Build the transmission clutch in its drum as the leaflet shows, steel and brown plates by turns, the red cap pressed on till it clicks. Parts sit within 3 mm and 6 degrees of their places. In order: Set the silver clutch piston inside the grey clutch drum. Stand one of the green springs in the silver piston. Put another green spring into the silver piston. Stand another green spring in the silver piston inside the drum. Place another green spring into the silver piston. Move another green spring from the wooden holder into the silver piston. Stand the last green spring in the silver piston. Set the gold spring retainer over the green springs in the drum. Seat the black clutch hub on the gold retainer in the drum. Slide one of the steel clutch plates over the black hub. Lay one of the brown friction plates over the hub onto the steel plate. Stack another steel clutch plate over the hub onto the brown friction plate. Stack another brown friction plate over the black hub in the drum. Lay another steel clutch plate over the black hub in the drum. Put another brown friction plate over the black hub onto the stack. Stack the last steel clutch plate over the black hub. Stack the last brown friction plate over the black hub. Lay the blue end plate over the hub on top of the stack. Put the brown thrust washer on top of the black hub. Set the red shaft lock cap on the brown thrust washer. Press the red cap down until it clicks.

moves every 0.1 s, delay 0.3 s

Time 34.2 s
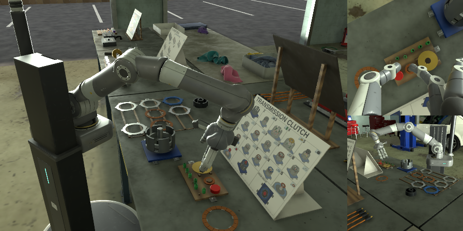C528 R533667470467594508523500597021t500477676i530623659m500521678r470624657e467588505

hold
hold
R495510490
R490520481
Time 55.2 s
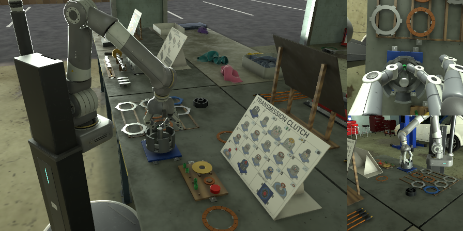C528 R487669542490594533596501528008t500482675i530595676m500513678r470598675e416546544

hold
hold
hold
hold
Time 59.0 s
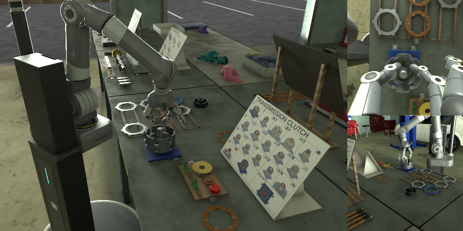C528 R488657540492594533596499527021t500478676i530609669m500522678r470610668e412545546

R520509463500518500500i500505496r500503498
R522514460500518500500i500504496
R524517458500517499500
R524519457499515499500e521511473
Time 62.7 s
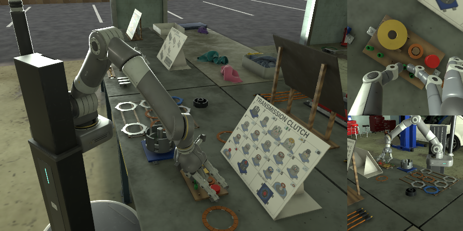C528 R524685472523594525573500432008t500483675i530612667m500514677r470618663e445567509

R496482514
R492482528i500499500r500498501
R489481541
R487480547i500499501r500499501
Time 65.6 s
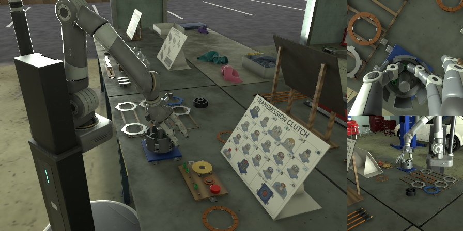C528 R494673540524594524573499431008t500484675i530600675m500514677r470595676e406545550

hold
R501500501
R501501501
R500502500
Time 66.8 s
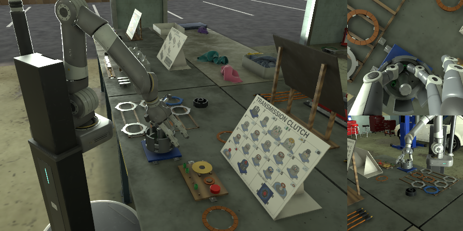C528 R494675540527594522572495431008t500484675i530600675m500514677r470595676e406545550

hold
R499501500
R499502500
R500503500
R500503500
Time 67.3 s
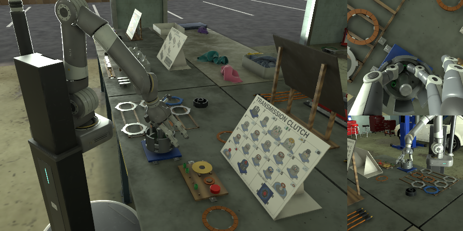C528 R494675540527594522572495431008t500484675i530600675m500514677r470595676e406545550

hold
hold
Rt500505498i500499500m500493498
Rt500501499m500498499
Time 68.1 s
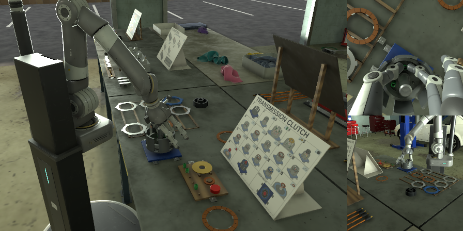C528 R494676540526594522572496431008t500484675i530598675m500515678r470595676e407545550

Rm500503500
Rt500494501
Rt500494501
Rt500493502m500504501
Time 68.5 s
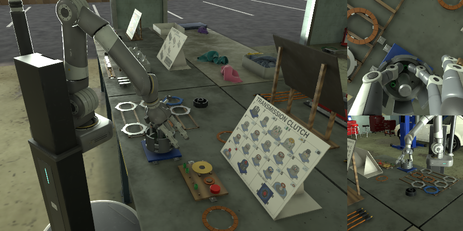C528 R494676540526594522572496431011t500483675i530600675m500517677r470595676e407545550

R499500502t500493502m500505501
R499499502t500492502
R499497502m500506501
R499488502t500493501
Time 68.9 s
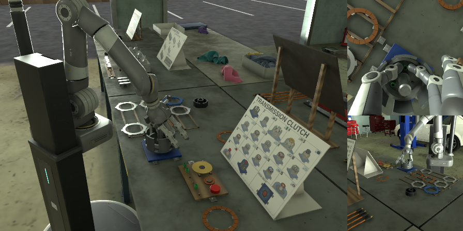C528 R494676540526594522572496431012t500482675i530600675m500517677r470595676e407545550

R500479501t500494501
R503473498t500499500e484500511
R508473494500502500500t500502500i500510493m500498500r500514493e490500509
R515477488500510500500i500516489r500520489
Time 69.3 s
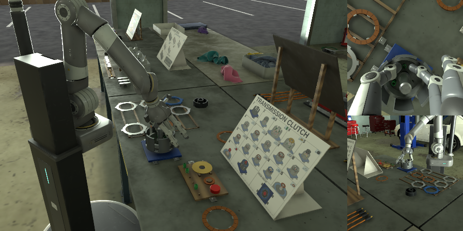C528 R494672540526594522572496431023t500476676i530600675m500522678r470595676e402545552

R520483483501519500500r500520488
R526491477501526501500i500515489r500515489
R530499472501530501500i500511492r500510492
R529507467501531500500i500507494r500507494
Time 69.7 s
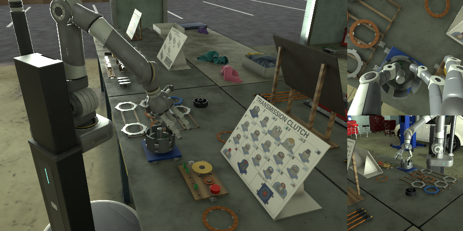C528 R497662537528594520567495426022t500476676i530608669m500521678r470607670e400545554

R523513464501532500500
R515520462500531500500i500502498
R510525461500530499500i500505496r500501499
R506527461500529499500
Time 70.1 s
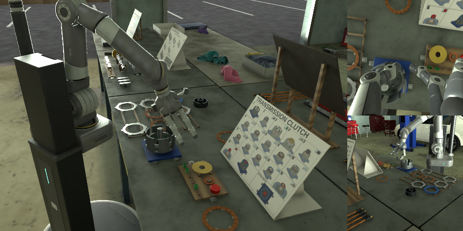C528 R509661525533594508530498405020t500477676i530623659m500520678r470622659e408545549

R503527463500528499500i500503497
R502525472500522499500
R501520483499514499500
R500512492499507500500
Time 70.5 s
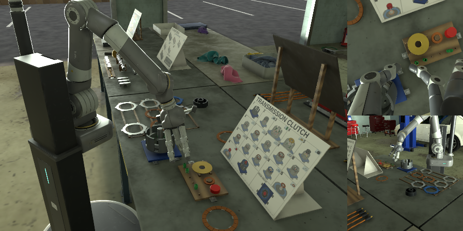C528 R514672507533594494483500401020t500477676i530624657m500520678r470624657e418547542

R499504498499502500500
hold
hold
hold
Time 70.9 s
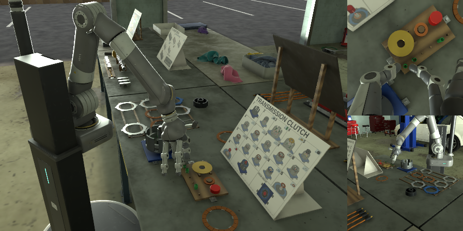C528 R514680498531594487461501408020t500477676i530625657m500520678r470624657e426549538

R499504500
R499508500
R499509500
R500508500
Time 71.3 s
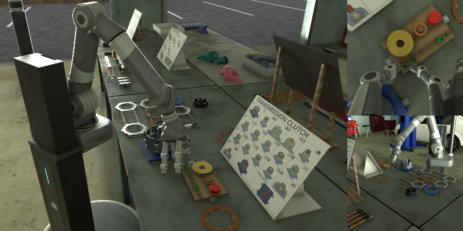C528 R514680498531594486460500408020t500477676i530625657m500520678r470624657e426549538

R500505500
hold
hold
hold
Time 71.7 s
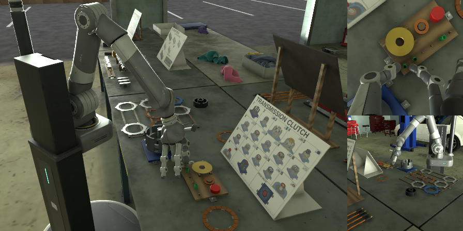C528 R514684498531594486460500408020t500477676i530625657m500520678r470624657e428550537

Rt500505500m500496500
hold
Rt500505500m500496500
Rt500505500m500496500
Rt500501500m500499500
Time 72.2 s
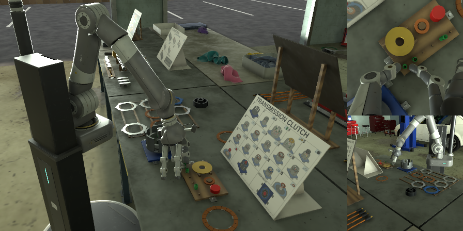C528 R514684498531594486460500408019t500478676i530625657m500520678r470624657e428550537

Rt500503498i500498502m500495498r500498501
Rt500505497i500493506m500491496r500493506
Rt500507497i500493506m500489496r500492506
R500496500i500492506r500492506
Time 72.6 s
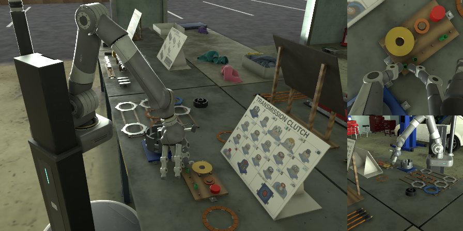C528 R514684498531594486460500408011t500483676i530625657m500516678r470624657e428550537

R500489500i500492506r500492506
R499484501t500507498i500492506r500492505
R499483502i500492505r500492505
R497482505500499500500i500492505r500492505
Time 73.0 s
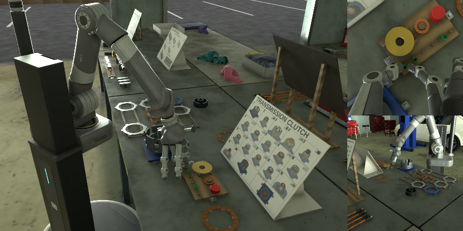C528 R514684498531594486460500408008t500483675i530618663m500514677r470616663e428550537

R495479509500498500500i500492505r500492504
R490474517500497500500i500492505r500492504
R485469526500496500500i500492504r500493504
R482469533500495500500
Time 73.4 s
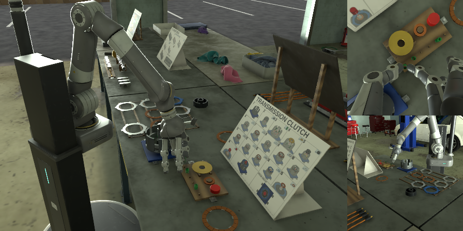C528 R513676499532594487461500408008t500484675i530607670m500514677r470607670e422548540

R480473538500494501500r500495503
R478482541501494501500i500497501
R477492542501494501500e466501520
R479504537501494501500e477501516
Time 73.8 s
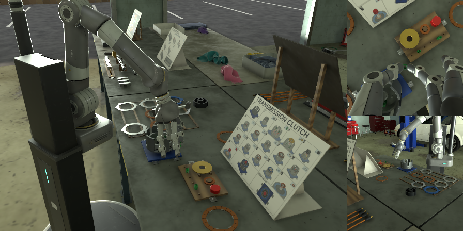C528 R508663510533594488466500406008t500484675i530598675m500514677r470598675e407545549

R485515526500496501500
R492522516
R496525509501499500500
R497525505501499500500
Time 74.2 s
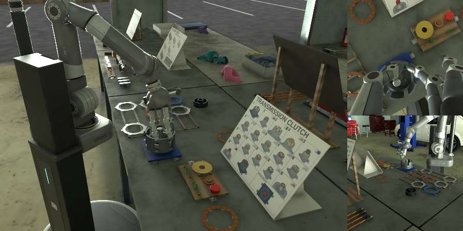C528 R498659528534594491475500403008t500484675i530595676m500514677r470595676e393545558

R498523502
R500516500
R500507500
hold
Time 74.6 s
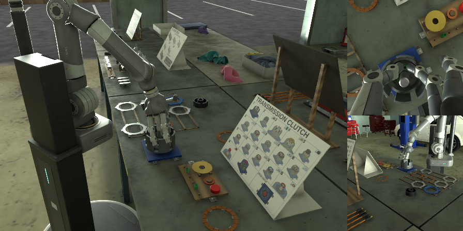C528 R496670533533594492477500403008t500484675i530595676m500514677r470595676e396545556

hold
R501500500
R501501500
R500502500
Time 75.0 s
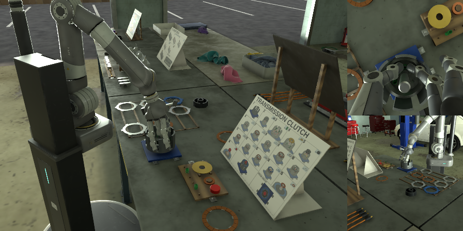C528 R496674533533594492477500403008t500484675i530595676m500514677r470595676e399545555

R500502500
R500503500
R500503500
R500504500
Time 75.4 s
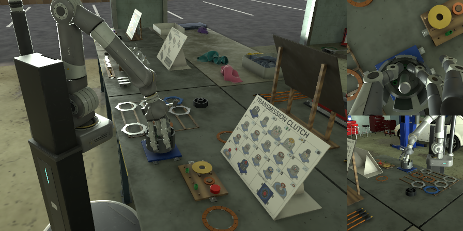C528 R496674533533594492477500403008t500484675i530595676m500514677r470595676e400545555

R500503500
R500502500
hold
hold
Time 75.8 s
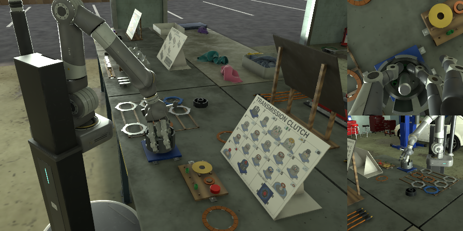C528 R496676533533594492477500403008t500484675i530595676m500514677r470595676e401545554

hold
Rt500503499m500495498
Rt500499500m500499500
Rt500498500m500502500
Rt500497500m500503500
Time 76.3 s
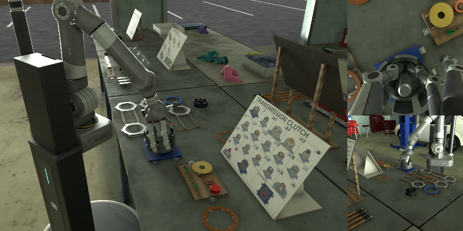C528 R496676533533594492477500403008t500484675i530595676m500514677r470595676e402545554

Rt500497500m500504500
Rt500497500i500505497r500505497
Rt500497500i500510495r500510495
Rm500503500
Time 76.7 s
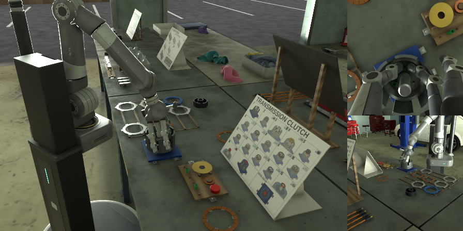C528 R496676533533594492477500403013t500481676i530595676m500517677r470595676e402545554

R500500500t500497500
R500499500t500497500m500504501
Rt500497500
R501498500t500497500m500504501
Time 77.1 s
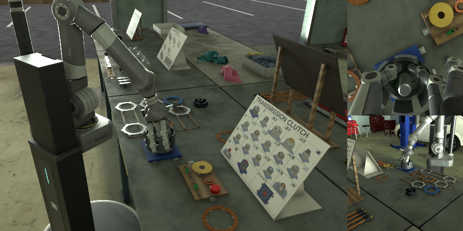C528 R496676533533594492477500403014t500480675i530604672m500517677r470604672e401545554

R501492500m500504501
R500483500t500498501
R500476498t500500501
R501472497t500501500i500508495m500499500r500508495
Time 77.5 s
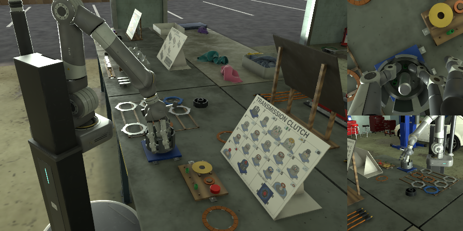C528 R496675533533594492477500403018t500478675i530605671m500519677r470604672e401545554

R504474492t500501500i500513492r500514491
R508479484i500514491r500515490
R514489474i500511492r500511491
R519502465i500506494r500507494
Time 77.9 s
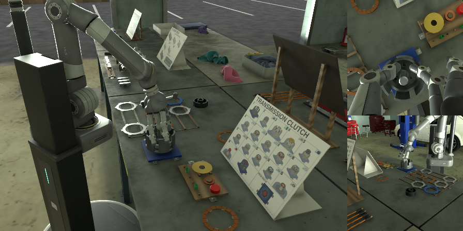C528 R496664532534594492477500403021t500477676i530609669m500521678r470609669e394545557

R520511460i500504496
R520516459
R520518459i500502498r500501499
R520519460
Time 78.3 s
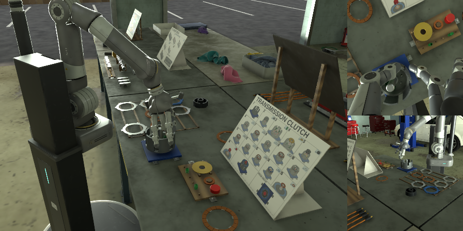C528 R503662519533594493477500403020t500477676i530622659m500520678r470623659e399545554

R519521462
R517523464
R514523470
R509521482
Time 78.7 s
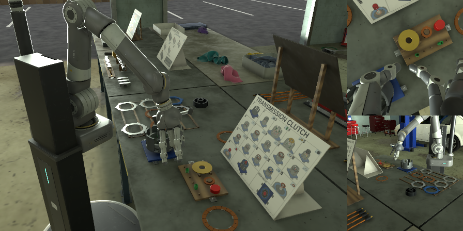C528 R511670501533594493477501403020t500477676i530624657m500520678r470624657e415546544

R503515493
R501506498
hold
hold
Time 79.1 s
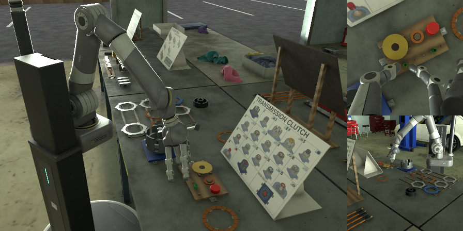C528 R516679490533594493477500403020t500477676i530624657m500520678r470624657e428550535

hold
R500504501
R500508501e502502494
R500509501
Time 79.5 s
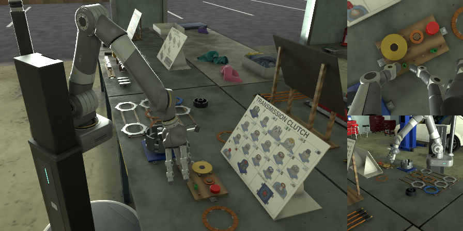C528 R516680490533594492477500403020t500477676i530624657m500520678r470624657e429551534

R499508499
R500505500
hold
hold
